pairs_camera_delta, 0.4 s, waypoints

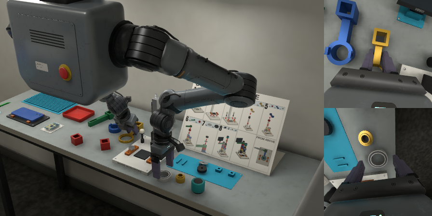R 5 233 1510, 2 90 44, -54 38 -75, 82. L -136 105 1835, 25 56 79, 89 19 -42, 28. Base. Camera 914, -2 -90 -44

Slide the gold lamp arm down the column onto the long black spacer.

R: position x=+0 y=+0 z=+0 | L: position x=+0 y=-4 z=-2 grip=-18 | base forward=+0 left=+0 turn_left=+0.0
